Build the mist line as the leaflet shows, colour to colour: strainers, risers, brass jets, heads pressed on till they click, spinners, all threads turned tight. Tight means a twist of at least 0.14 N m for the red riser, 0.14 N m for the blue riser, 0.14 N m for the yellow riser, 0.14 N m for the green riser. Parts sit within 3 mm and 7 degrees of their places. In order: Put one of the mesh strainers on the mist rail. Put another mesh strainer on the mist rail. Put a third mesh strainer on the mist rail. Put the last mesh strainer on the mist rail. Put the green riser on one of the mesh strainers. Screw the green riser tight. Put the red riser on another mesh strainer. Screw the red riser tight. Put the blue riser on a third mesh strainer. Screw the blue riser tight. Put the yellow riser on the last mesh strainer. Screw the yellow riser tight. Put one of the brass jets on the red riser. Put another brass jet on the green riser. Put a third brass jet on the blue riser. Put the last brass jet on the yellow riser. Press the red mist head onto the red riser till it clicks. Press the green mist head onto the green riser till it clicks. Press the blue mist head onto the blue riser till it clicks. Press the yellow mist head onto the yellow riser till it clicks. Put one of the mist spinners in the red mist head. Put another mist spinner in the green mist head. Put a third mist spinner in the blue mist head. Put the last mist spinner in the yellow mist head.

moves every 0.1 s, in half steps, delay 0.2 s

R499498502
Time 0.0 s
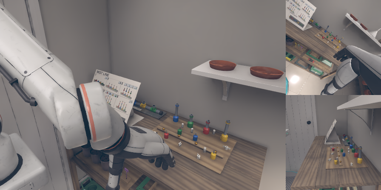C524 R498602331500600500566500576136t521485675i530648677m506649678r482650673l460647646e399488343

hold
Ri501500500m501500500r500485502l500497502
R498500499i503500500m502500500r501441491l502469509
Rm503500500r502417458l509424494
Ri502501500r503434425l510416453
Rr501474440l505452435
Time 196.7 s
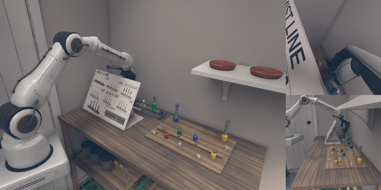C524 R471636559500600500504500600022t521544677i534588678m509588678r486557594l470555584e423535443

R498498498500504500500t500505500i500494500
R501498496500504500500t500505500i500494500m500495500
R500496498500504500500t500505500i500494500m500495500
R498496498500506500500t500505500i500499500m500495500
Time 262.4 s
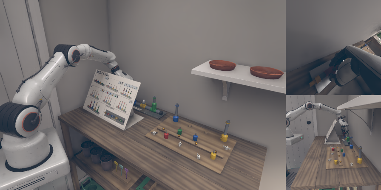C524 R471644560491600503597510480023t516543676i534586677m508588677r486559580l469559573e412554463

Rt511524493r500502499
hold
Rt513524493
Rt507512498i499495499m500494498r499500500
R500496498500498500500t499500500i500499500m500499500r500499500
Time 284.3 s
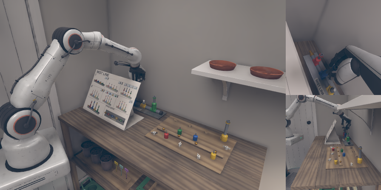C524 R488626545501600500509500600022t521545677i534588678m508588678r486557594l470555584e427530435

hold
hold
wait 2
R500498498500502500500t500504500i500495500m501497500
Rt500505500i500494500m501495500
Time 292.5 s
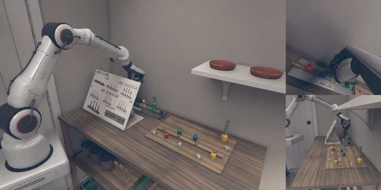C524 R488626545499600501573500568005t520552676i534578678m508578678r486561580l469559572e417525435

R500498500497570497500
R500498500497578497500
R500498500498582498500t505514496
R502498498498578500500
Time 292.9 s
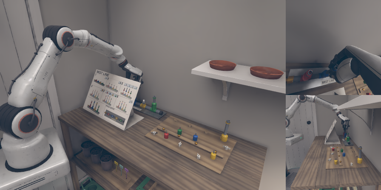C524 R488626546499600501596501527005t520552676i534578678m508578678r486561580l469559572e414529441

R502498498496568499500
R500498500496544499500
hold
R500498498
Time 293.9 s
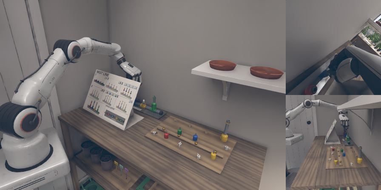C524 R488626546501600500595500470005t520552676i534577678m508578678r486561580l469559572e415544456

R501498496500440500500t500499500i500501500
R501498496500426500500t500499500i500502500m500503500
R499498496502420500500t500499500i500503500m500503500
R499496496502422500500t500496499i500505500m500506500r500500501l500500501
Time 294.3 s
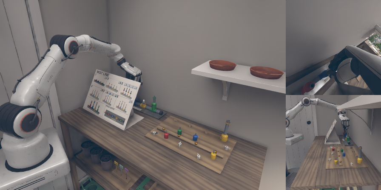C524 R488626546500600499600500502008t520549677i534579678m508578678r486561580l469559572e414534447

R499496494502430500500t500493499i500508500m500509500r500498506l500499502
R499496494504436501500t501496500m500507500r500498505l501497507
R501496494504446501500t501499500r500498509l501498504
R503496497504452501500m501500500l501498507
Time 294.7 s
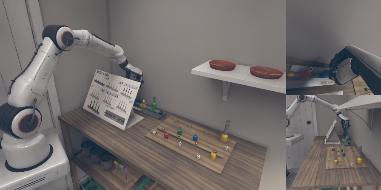C524 R488626546500600498587501550018t520545676i534584678m508585678r486560582l469559573e415527439

R503498497502456500500t501501500r500499507l501499506
R503496497502458500500r500500503l501499506
R501496496502460502500r500499502
R501498496502460502500
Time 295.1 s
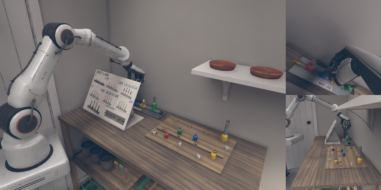C524 R488626545501600499562500578023t521544676i534588678m509588678r486558591l470556582e418526435

R501500496502458502500
R501500496502456502500
R501496496502454502500
R500496498502460502500
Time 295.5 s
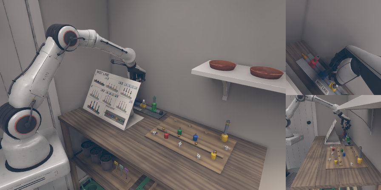C524 R488626545501600499535501594022t521545676i534588678m509588678r486557593l470555585e422527434

R500498498503478503500
R499500496502492502500
R499498496
hold
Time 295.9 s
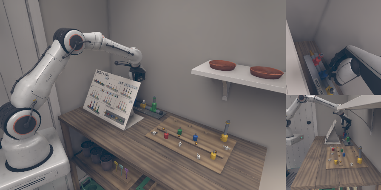C524 R489626545500600500509500600022t521545676i534588678m509588678r486557593l470555585e427531435

Rt500503500i500496500m500496500
R500498498500504500500m500495500
R500498498500506500500t500503500i500496500m500495500
Rt500503500i500496500m500495500
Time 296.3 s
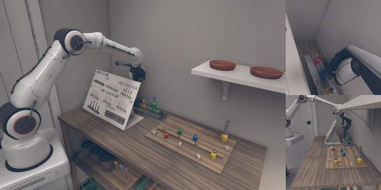C524 R489626545500600499510501600017t522547676i534585678m509585678r486557593l470555585e427531435

R499496496500504500500i500496500m500495500
R498496498500504500500t500503500i500495500m500495500
R498498498500504500500t500503501i500495500m500499500
R498498498500504500500t500500501i500495500
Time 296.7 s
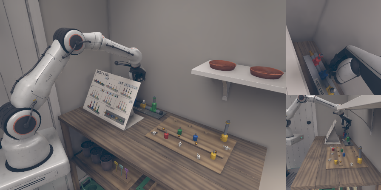C524 R489626545500600499513501599009t522550676i534580678m509580678r486557593l470555585e427530435

R499498496502506500500t500503499i499498499m499497499l500500499
Rt501508497i498497498m499494498r500500496l500500496
R499500496500504500500t501510496i498497498m499494497l501500496
R498498498500504500500t501510497i499494498m500493497r500500496l501501496
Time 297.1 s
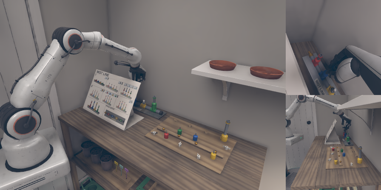C524 R488626545499600500516500599007t521550677i534579678m509579678r486557593l470555584e426530435

R498496498500512498500m500494498r500500496l501501496
R498496498500528500500r500500496
R498498498500540500500r500501496l500501497
R498498498500540500500t502512497m499493497r500501496l500501497
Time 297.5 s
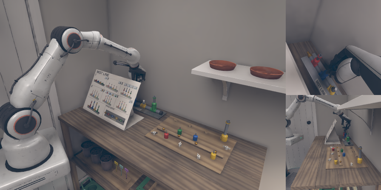C524 R488626545500600500524500597005t521551676i534578678m509578678r486557587l470556578e425529434

R498498498498540498500t503513496i498494498m499492496r499501496l500501497
R498498498498538498500t503514496r499501497l500501497
R498498500500538498500r499502498
R500498500500538500500r500502498l500501498
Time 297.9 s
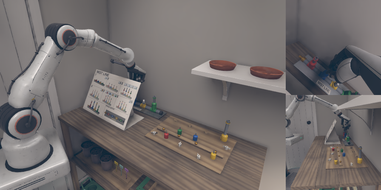C524 R488626545499600500555500584005t521552676i534578678m508577678r486558582l470558574e419526434

R498498500498540500500
R498498500498546498500r500502499l500501499
R498498500498554498500
R500498500498564498500
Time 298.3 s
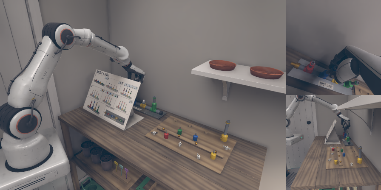C524 R488626545499600500575501566005t520552676i533578678m508577678r486559580l469559572e417526435

R500498500498574500500
R500498500498580500500
R500498500498580498500
R500498500497574497500
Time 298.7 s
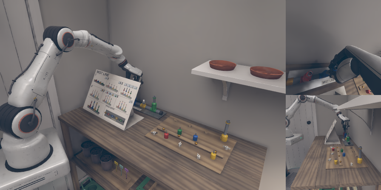C524 R488626546499600501599501514005t520552676i533578678m508577678r486561580l469560572e414532445

R500498500496562499500
R500498500498536500500
hold
hold
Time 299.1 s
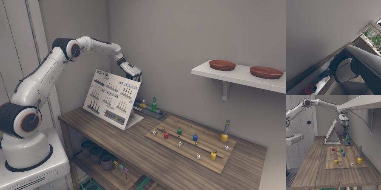C524 R488626546501600500595500470005t520552676i533577678m508577678r486561580l469560572e415544455

Rm500493497
R500498498500498500500t502506498i499497499m500497499
R500498498500492500500t500499500i500501500m499500500
R500498498500466500500m500501500
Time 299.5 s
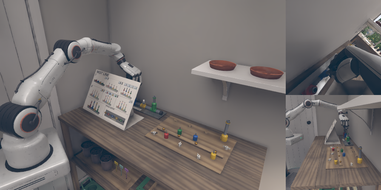C524 R488626546501600500596499470005t520551676i533578678m508578678r486561580l469560572e415545456

R500498498500440500500t500499500i500502500m500502500
R501496496502426500500t500498500i500502500m501503500
R499496496502420500500t500497500i500503500m500504500
R499494496502422500500t500494500i500508500m500509500r500498506l500499502
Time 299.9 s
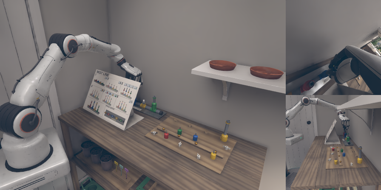C524 R488626546500600499600500509010t520549676i533580678m508580678r486561580l469560572e414534447

R499496496504428501500t501495500m500508500r500498505l501497508
R501496496504436501500t501499500m501505500r500496506l501498505
R501496494502446500500r500499507l501498508
R501494496502452500500r500499506l501499506
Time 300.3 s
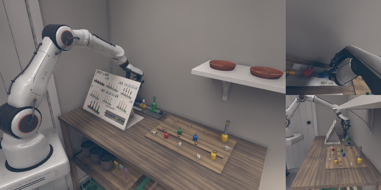C524 R488626546500600499580500560023t521543676i533587678m508588678r486558585l469557578e416526437

R501496496503458503500r500501505l501498504
R503496497503460503500r500500503l500500502
R503496497502462500500l500500501
R500498498502460502500
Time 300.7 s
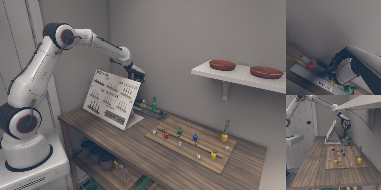C524 R488626545500600499559501581022t521545676i533588678m509589678r486557592l470555584e418526435

R498498498502458502500
R501498496502456502500
R500496498502454502500
R500498498502460502500
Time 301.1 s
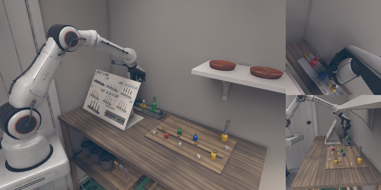C524 R488626545501600499531501595022t521545676i533588678m509589678r486557593l470555584e422527434

R498498498502478502500
R498496498
R498496498502500502500
hold
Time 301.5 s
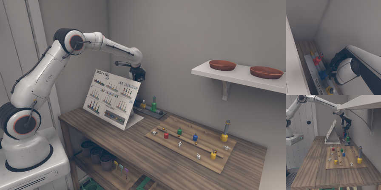C524 R488626545501600499509501600022t521545676i533588678m509589678r486557593l470555584e427531435

hold
R498498498500502500500t500504500i500496500m500496500
R498498498500504500500m500495500
R498496498500504500500t500504500i500495500m500495500
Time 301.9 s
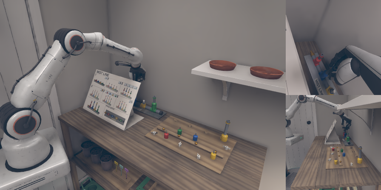C524 R488626545500600500509500600022t521545676i533588678m509588678r486557593l470555584e427531435

R500496498500504500500t500504500i500495500m500495500
R500498498500504500500t500504500i500495500m500495500
R498498498500506500500t500499500i500495500m500495500
Ri500495500m500495500
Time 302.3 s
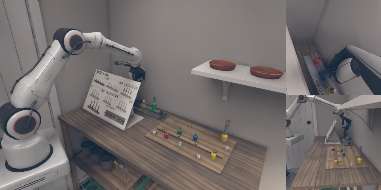C524 R488626545500600500512501599010t521550677i534581678m509581678r486557593l470555584e427530435

R499498496500504500500t500504499i500499499m500499499
R501498496500504500500t501510497i499497498m500497497r500500497l501501498
R499498496500504500500t501515496i498495497m499495496r500500496l501501496
R498498498500506500500t501514496i498493498m499493497r500500496
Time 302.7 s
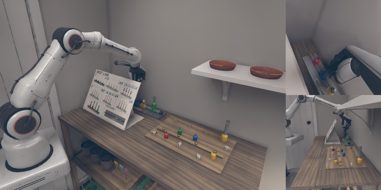C524 R488626545500600499516501599007t521550676i534579678m509579678r486557593l470556584e426530435

R500496498500508500500r500500496l501501496
R500496498502522500500r500500496l501501497
R501498496500536498500r500501496l500501497
R499498496500542498500t503514496r499501496l500500497
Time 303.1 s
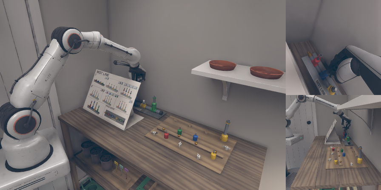C524 R488626545499600500525500597005t520551676i533577678m509578677r486557587l470557579e424529434

R498498498500540498500i499494497r499501496l500501497
R498498498498538500500
R498498498498538500500r500501497l500501497
R500498498500538498500
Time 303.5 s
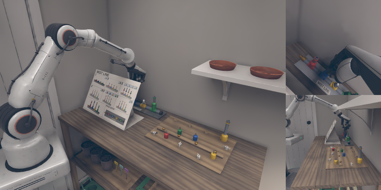C524 R488626545499600500550500587005t521552676i534578678m509578677r486558583l470558575e421526434

R498498498500540498500t502513496r500502498l500501498
R498498498498544500500
R498500500498550500500
R500498500498562500500r499502499
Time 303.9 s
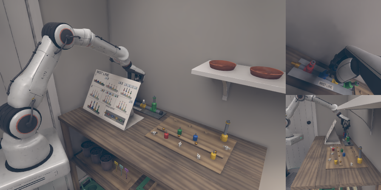C524 R488626545499600501576500565005t520552676i534578677m509578677r486560580l469559572e416526436

R500498500498572498500
R500498500498578498500
R500498498498580500500
R500498498496576499500
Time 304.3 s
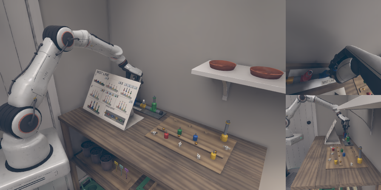C524 R488626546500600501598500518005t520552676i534578677m509578677r485561579l469560572e414531444

R500498500496566499500
R500498498498542500500
R500498498498516502500t504514496
hold
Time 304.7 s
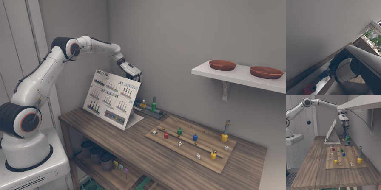C524 R488626546501600501596500473005t519552676i534577677m508578677r485561579l469560572e415542454

hold
R500498498500498500500t504512497i499495499m500495498
R500498498500492500500t501505498i499498499m500498499
R501498496500466500500t500499500i500501500m500501500
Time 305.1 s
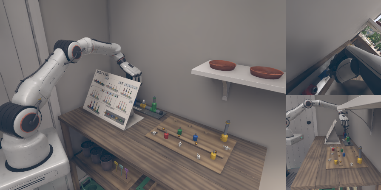C524 R488626546500600500595500470005t520552676i534577677m508578677r485561579l469560572e416545456

R501498496500440500500m500501500
R499498496502424502500t500499500i500502500m500503500
R497498495502418502500t499499500i500503500m500503500
R499496494502424500500t499497500i500505500m500506500r500500501l500500501
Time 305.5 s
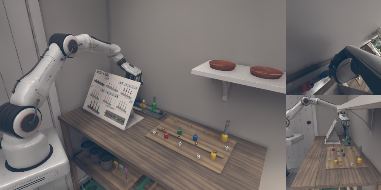C524 R488626546500600499600500510009t520549677i533579677m508580677r485561579l469560572e414534447

R499496494502428500500t500494500i500507501m500507501r500499502l500500504
R499498496504436501500t501497500i500506501r500497508l501497507
R499498496504444501500t502499500r500498505l502496508
R501496496504452501500i500502500r500498509l501498506
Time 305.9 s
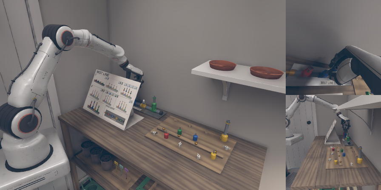C524 R488626546500600499581501559021t520544677i533586678m508587678r486560583l468558576e416526437

R503496497502458502500r500499507
R503496495502460502500r500498504l501500503
R501496496503460503500r500500502
R499498496502460502500
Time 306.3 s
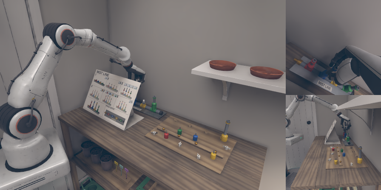C524 R488626545500600499559501580022t521544677i533588678m508588678r486557592l469556582e418526435

R498498498502458502500r500500501
R500498498502456502500r500500501
R500496498502454502500
R498498498502458502500
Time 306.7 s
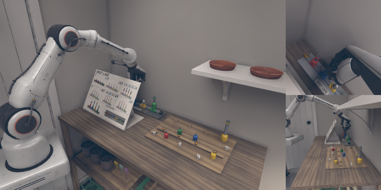C524 R489626545501600499528501596022t521544677i533588678m508588678r486557593l470556584e424528434

R500498498503476503500
hold
R498496498
hold
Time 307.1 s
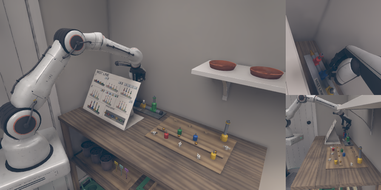C524 R489626545500600500509500600022t521544677i533588678m508588678r486557594l470556584e427531435

Rt500504500i500496500m500495500
R498498498500502500500t500505500i500495500
R498498498500504500500t500505500i500495500m500494499
R498496498500504500500t500504500i500495500m500494500
R498496498500504500500t500504500i500495500
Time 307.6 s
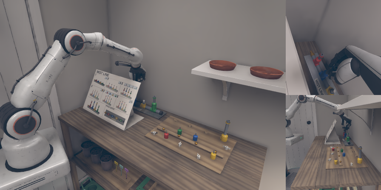C524 R488626545499600500510500600015t521548677i534585678m508584678r486557594l470556584e427531435

R498498498500504500500t500499500i500495500m500495500
R500498498500506500500t500499500i500494500m500500499
Rt501506498i500498499m500497498r500500499
R499498496500504500500t501513496i499497498m500495497r500500496l500500497
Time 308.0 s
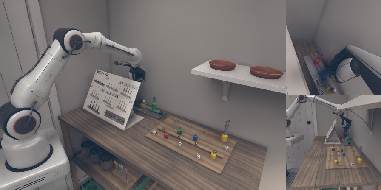C524 R488626545499600500514500599008t521549677i534579679m509578679r486557594l470556584e426530435

R499498496500506500500t501514496l501500496
Rt501512497i499496498m500495498r500500496l501501496
R498498498500504498500t501511497r500500496l501501496
R498498498500512498500r500501496
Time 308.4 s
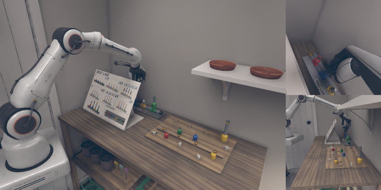C524 R488626545499600500517501598005t521552676i534578678m509578678r486557590l470556581e426530435

R498498498500528500500r500501496l500501497
R498498498500538500500t502512497i498495499m500494498r500501496l500501497
R498498500500540500500t502513496i498494498m499493497r500501496l500501497
R498498500500540500500t502515496m499492497r500501496l500501497
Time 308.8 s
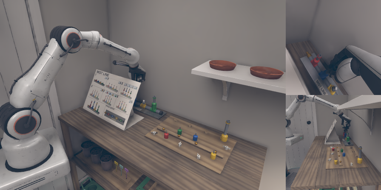C524 R488626545499600500532500595005t521552676i534578678m509578678r486558585l470558577e423527434

R498498498498538498500t503515495r499501497l500501497
R498498498498538498500r499502498
R498498500500538498500
R498498500500540500500
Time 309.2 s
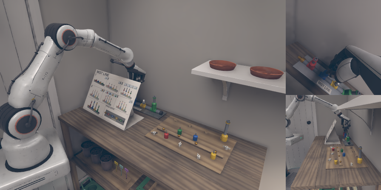C524 R488626545499600500558501582005t521552676i533578678m508578678r486559580l469559573e419526434

R498498500498546500500
R498498500498552500500
R498498500498564498500
R498498500498574498500
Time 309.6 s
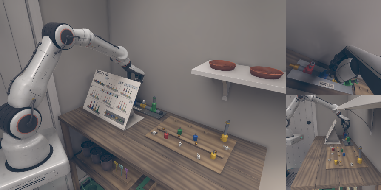C524 R488626545499600500581501559005t521552676i533578678m508578678r486560580l469559572e416526437

R500498500498580498500
R500498500498580500500
R500498500498576500500
R500498500498562500500
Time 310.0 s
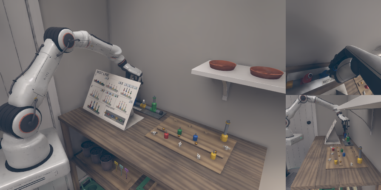C524 R488626546500600501599500514005t521552676i533578678m508578678r486560580l469559572e414532445

R498498500498536500500
hold
hold
Rt503514496m500493497r500501499
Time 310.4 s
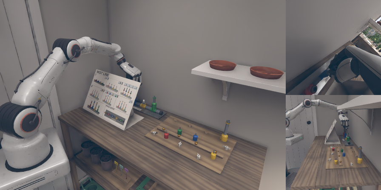C524 R488626546500600501595500470005t521552676i533578678m508578678r486560580l469559572e415544455

R500498498500498500500t501507498i499497499m500497498r500501500
R500498498500492500500t500499500i500501500m499500500r500499500
R500498498500468500500m500501500r500499500
R500498498500440500500t500499500i500502500m500502500
